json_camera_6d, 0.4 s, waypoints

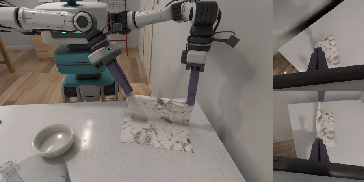R -30 -4 604, 50 83 25, -31 44 -84, 2. L 180 30 560, 0 92 40, -37 37 -85, 3. Camera 453, 1 -83 -55
{"right": {"position": [-0.030, -0.004, 0.604], "rotation": [0.806, -0.347, -0.480, -0.310, 0.443, -0.841], "gripper": 0.002}, "left": {"position": [0.180, 0.030, 0.560], "rotation": [0.927, 0.155, -0.341, -0.375, 0.372, -0.849], "gripper": 0.003}}

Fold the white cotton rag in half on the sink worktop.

{"right": {"position": [-0.035, 0.038, 0.590], "rotation": [0.782, -0.379, -0.495, -0.314, 0.446, -0.838], "gripper": 0.000}, "left": {"position": [0.177, 0.068, 0.552], "rotation": [0.927, 0.134, -0.350, -0.375, 0.330, -0.866], "gripper": 0.006}}
